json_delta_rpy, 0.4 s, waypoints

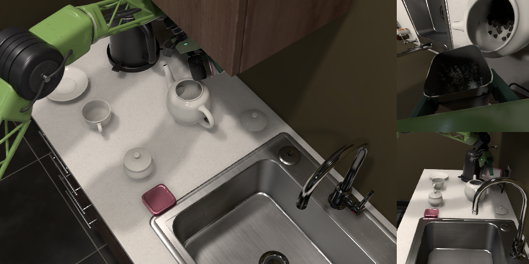R 1055 76 161, 19 -66 -73, -18 71 -68, 73. Camera 421 -655 1225, 36 45 -82, 79 -61 1

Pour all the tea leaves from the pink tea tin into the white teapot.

{"arm": {"position": {"x": -17.1, "y": -14.6, "z": 19.9}, "rotation": {"roll": 0.0, "pitch": 21.8, "yaw": 4.3}, "grip": 0.52}}
